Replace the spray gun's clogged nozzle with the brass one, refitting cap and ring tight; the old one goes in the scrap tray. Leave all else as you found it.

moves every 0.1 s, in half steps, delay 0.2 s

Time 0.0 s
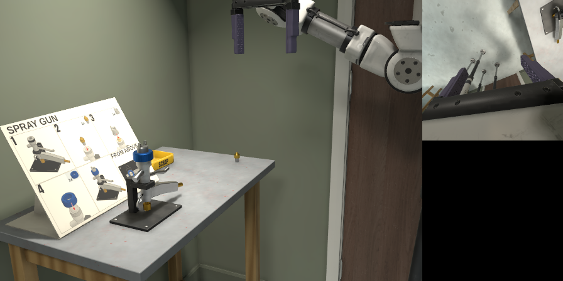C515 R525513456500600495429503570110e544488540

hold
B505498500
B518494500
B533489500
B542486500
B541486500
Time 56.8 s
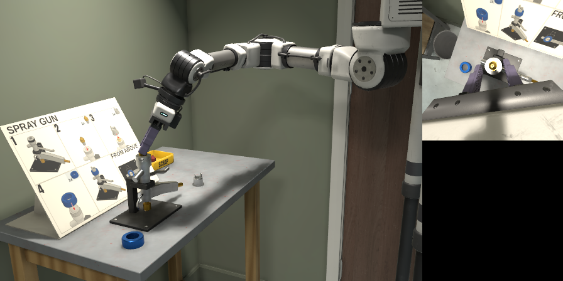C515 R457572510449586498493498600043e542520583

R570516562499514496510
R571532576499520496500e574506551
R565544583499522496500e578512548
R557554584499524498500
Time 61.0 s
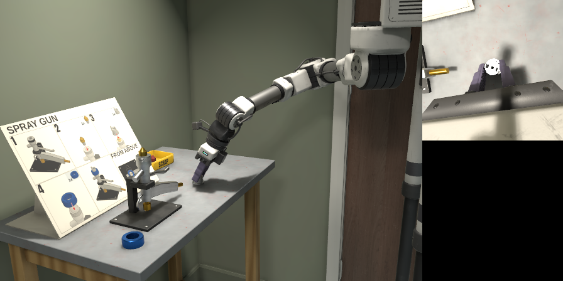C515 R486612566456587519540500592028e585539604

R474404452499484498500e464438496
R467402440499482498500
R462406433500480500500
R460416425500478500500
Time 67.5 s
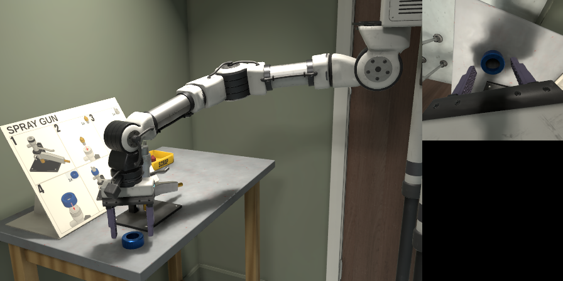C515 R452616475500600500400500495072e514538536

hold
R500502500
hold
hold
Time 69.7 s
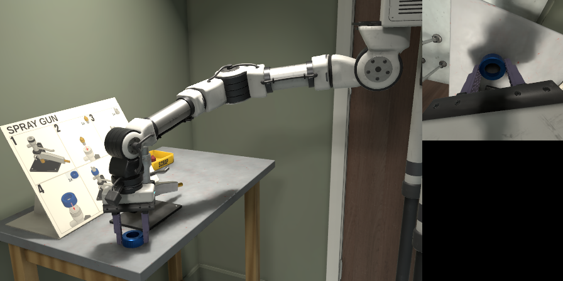C515 R452616475500600500400500495049e514537537

R500412504500452500500
R500400506500436500500
R500392511500422500500
R501390515499412498500
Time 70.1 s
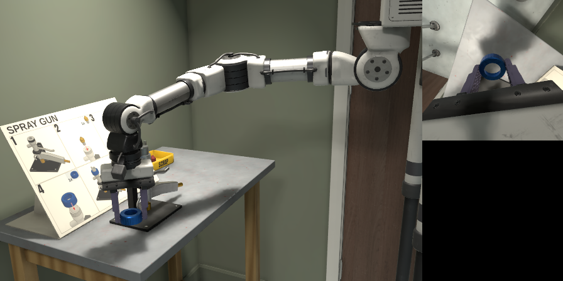C515 R452599475500600500407500464049e514528539

R502392523499406498500
R504396533500404500500
R504406545500406500500
R504420558500412500500
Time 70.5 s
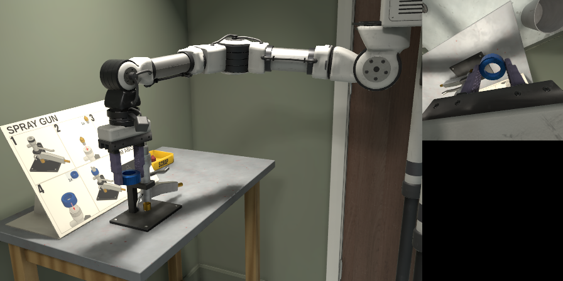C515 R453576480500600500448500415049e516518544

R507442570500420500500
R507462581500426500500
R509486588500434500500
R510504590500442500500
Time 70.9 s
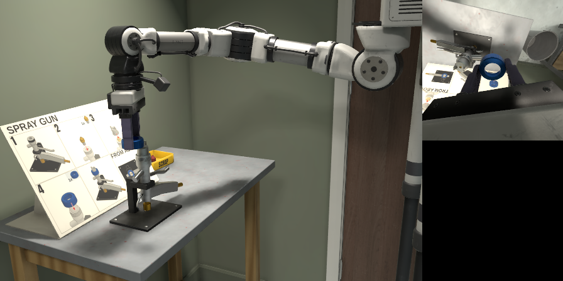C515 R454563494500600500504500400049e521512554

R507514572502460499500
R504514545502476499500
R503510518
R500504506
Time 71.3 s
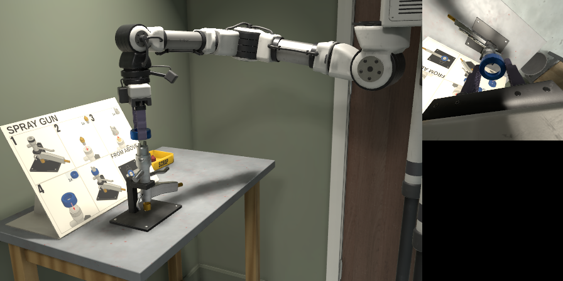C515 R456565508500600500534500406049e526514564

hold
hold
R499512498500486500500
R499524498500474500500
R499534498500478500500
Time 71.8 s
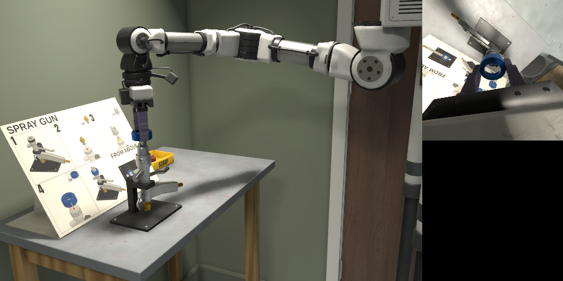C515 R456566509500600500535500406049e526515564

R500538500
R500540500
R500536500
R500528500
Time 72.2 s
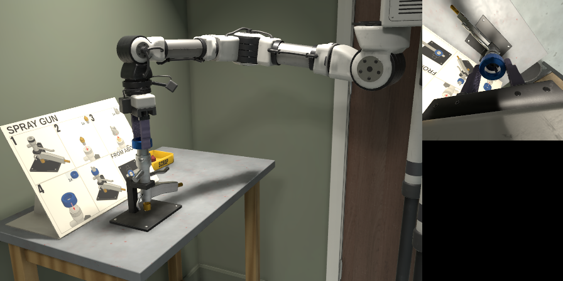C515 R456573509500600500547500412049e526519565

R500520500
R500510500
hold
hold
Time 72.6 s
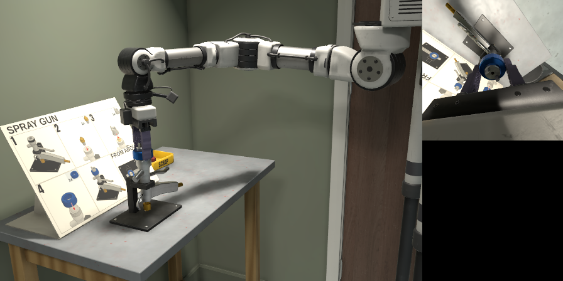C515 R456578509500600500547500412049e526521565

R500504500500546500500e501510502
R500504500500592500500
R500504500498614501500
R500504500500614500500
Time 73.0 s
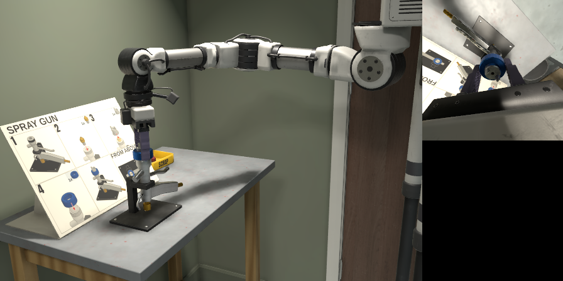C515 R456578509500600500518500402049e526521565

R499504498499616498500
R499504498497616499500
R499504498500616500500
R499504498500616500500
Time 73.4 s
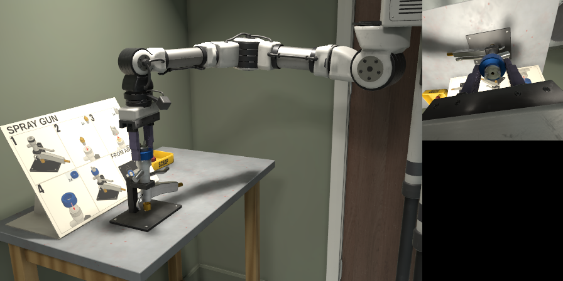C515 R456578509500600500441500419049e526520565

R499504498500616500500
R499504498500616500500
R499504498500616500500
R499504498500616500500
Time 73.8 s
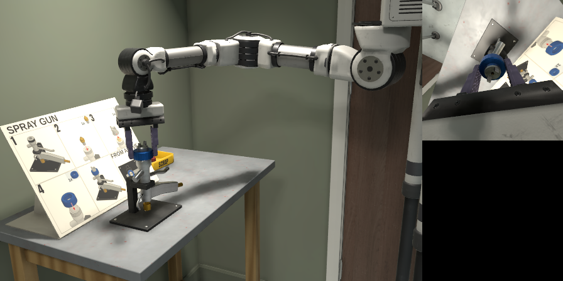C515 R456578509500600500401500488049e526519565

R499504498500616500500
R499504498498616501500
R499504498498616501500
R499504498499616498500
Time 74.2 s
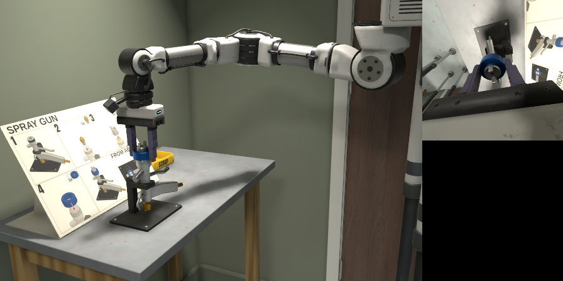C515 R456578509500600500423500564049e526517565

R497504499499616498500
R497504499499618498500
R497504499499618498500
R497504499500616500500
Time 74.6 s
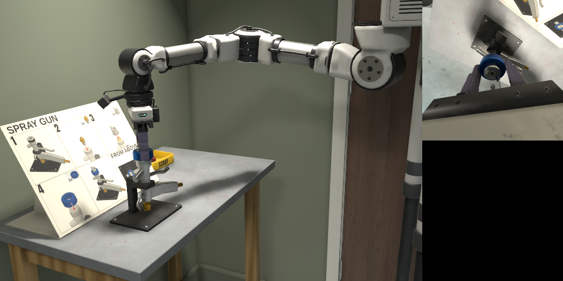C515 R456578509500600500494500600049e526515564

R497504499500616500500
R497504499498616501500
R497504499500616500500
R498502501500616500500
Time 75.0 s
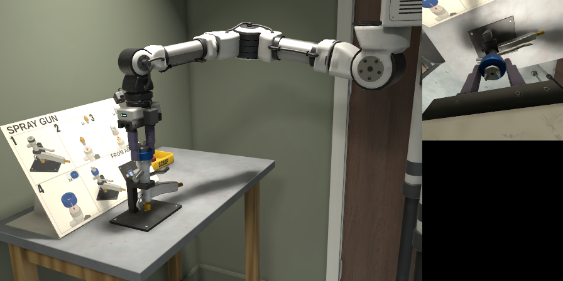C515 R456578509500600500569500573049e527512564

R498502501500616500500e502494499
R498502501500616500500
R498502501500616500500
R498502501500608500510
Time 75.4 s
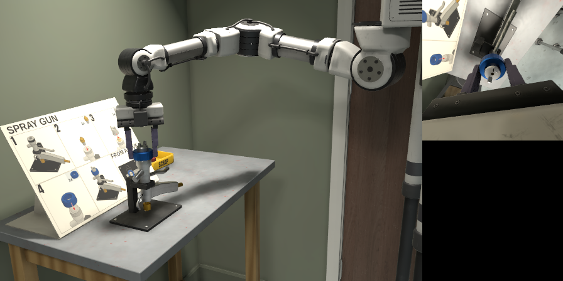C515 R456578509500600500600500499049e527510563

R500502500500570500508
R500502500500528500500
hold
hold
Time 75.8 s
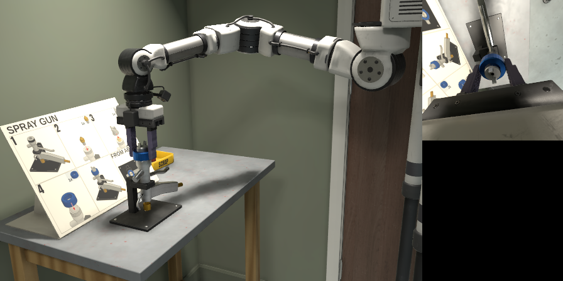C515 R456578509500600500586500450059e527508563

R500500500
hold
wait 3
R500500500500454500500
R500500500500408500500
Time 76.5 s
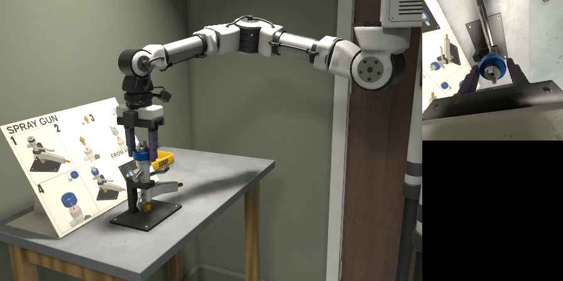C515 R456578509500600500587500450057e527508563

R500500500500386500500
R500500500500384500500
R500500500500384500500
R500500500500384500500
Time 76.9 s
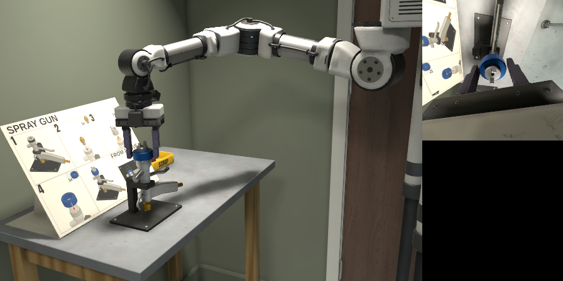C515 R456578509500600500600500509057e527510563

R500500500498384501500
R500502500498384501500
R500500500501384502500
R499498498501384502500
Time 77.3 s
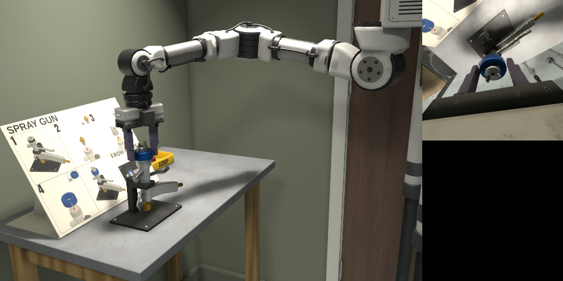C515 R456578509500600500561500580057e527513564

R500500500500384500500
R500502500500384500500
R500502500500384500500
R500500500498384501500
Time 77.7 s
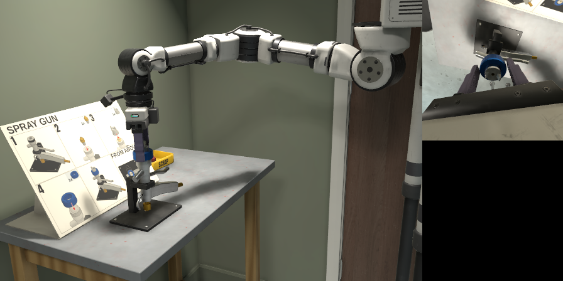C515 R456578509500600500483500598057e526516564

R500498500498384501500
R500500500501384502500
R500500500501384502500
R500500500500384500500
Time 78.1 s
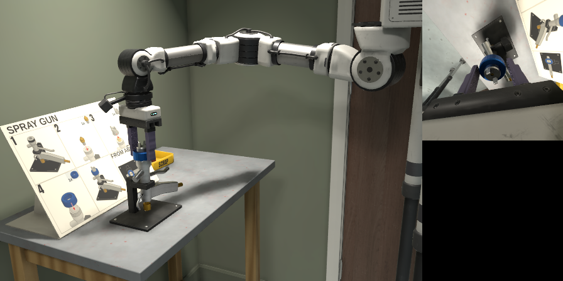C515 R456578509500600500416500554057e526517565

R500500500500384500500
R500500500500384500500
R500500500500384500500
R500500500500390500500
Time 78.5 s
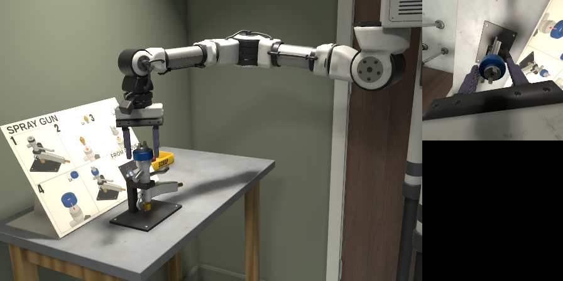C515 R456578509500600500403500474057e526519565

R499500498500428500500
hold
R500500500
R500500500500500500477
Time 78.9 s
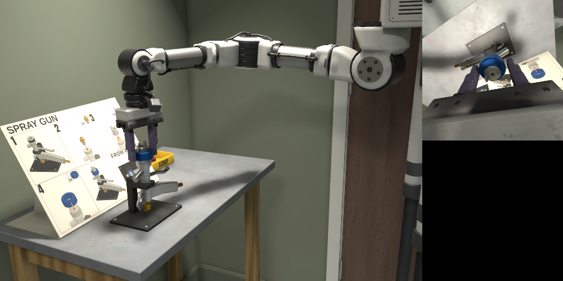C515 R456578509500600500437500423057e526520565

hold
R500500500
hold
hold
hold
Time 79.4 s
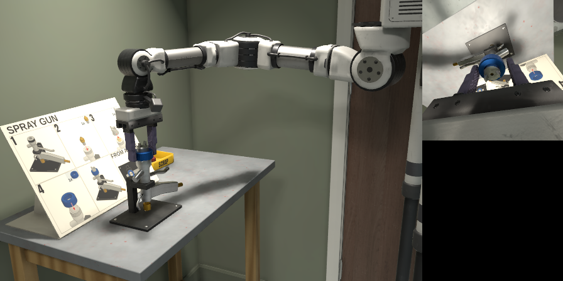C515 R456578509500600500437500422049e526520565

R499500498498508501500
R499500498498546501500
R499500498500588500500
R499500498500612500500
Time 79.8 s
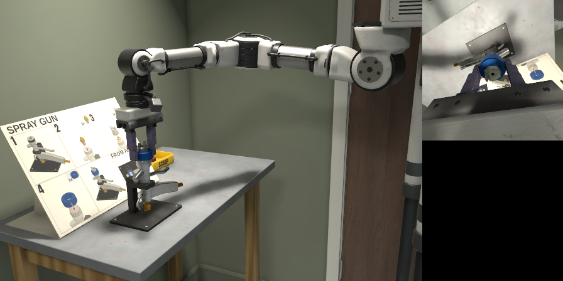C515 R456578509500600500428500431049e526520565

R499500498500616500500e500498500
R499500498500616500500
R499500498500616500500
R499500498500616500500
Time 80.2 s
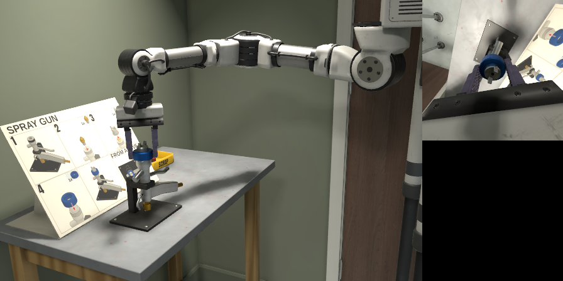C515 R456578509500600500400500504049e526519565

R499500498500616500500
R499500498500616500500
R499500498499616498500
R499500498499616498500
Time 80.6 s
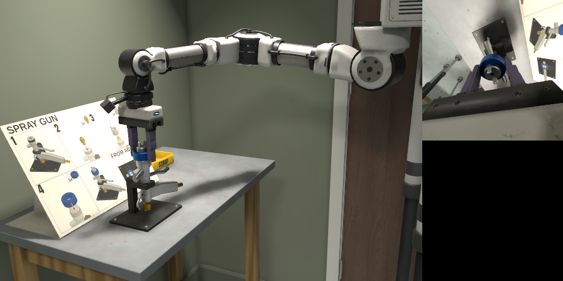C515 R456578509500600500435500576049e526517565

R497500499499616498500
R497500499499616498500
R497500499500618500500
R497500499500618500500e499496498
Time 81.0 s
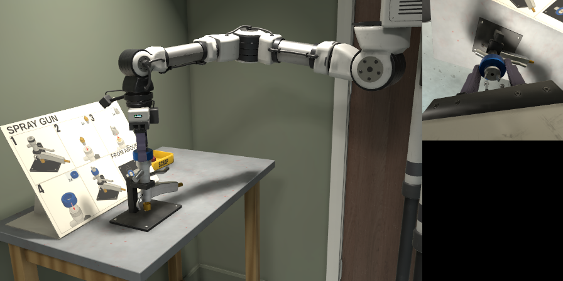C515 R456578509500600500512500599049e526514564

R497500499500616500500
R497500499500616500500
R497500499500616500500
R498500501500616500500
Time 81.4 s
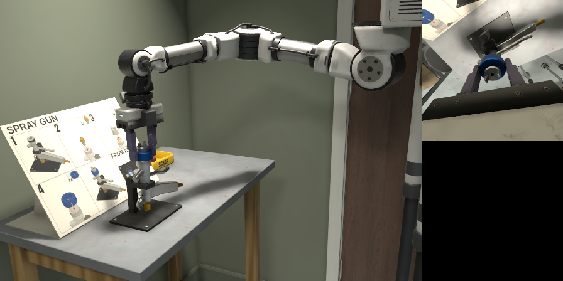C515 R456578509500600500582500558049e527513564

R500500500500616500500
R500500500499616498500
R499498498499608498510
R500498500499570498508
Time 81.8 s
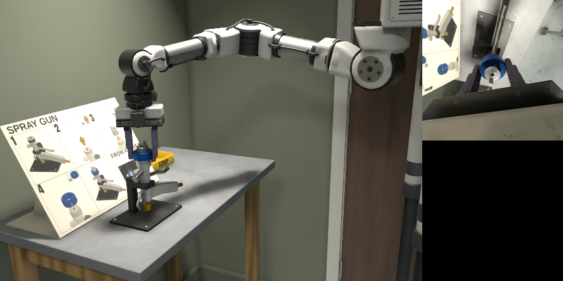C515 R456578509500600500598500479049e527509563

R500498500500530500500
hold
hold
hold
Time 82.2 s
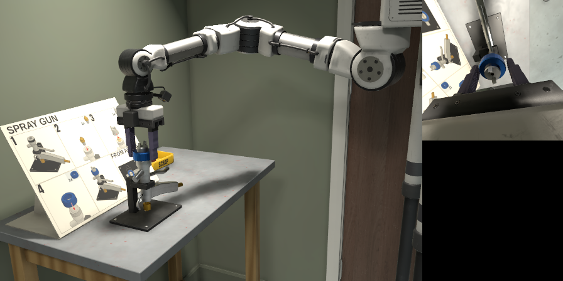C515 R456578509499600500586501450057e527508563

hold
R500500500499454498500
R500500500500408500500
R500502500500384500500
R500500500500384500500
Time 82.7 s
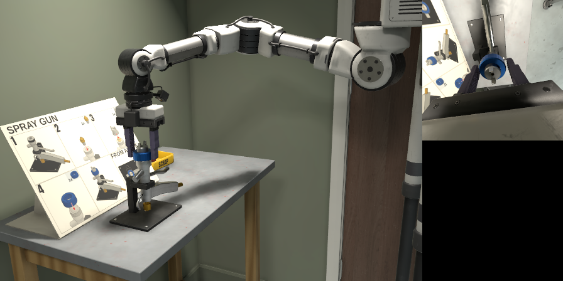C515 R456578509500600500598500478057e527509563

R500500500500384500500
R500500500498384501500
R499500498498384501500
R500500500501384502500
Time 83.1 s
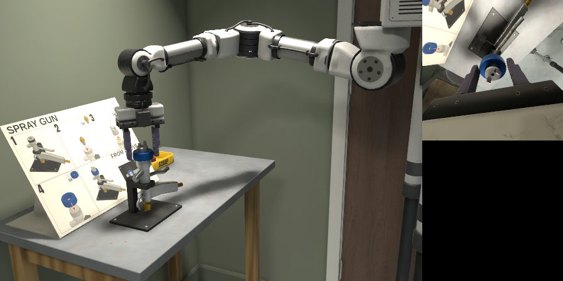C515 R456578509500600500582500557057e527512564

R500500500501384502500
R500500500500384500500
R498500501500384500500
R499500498500382500500
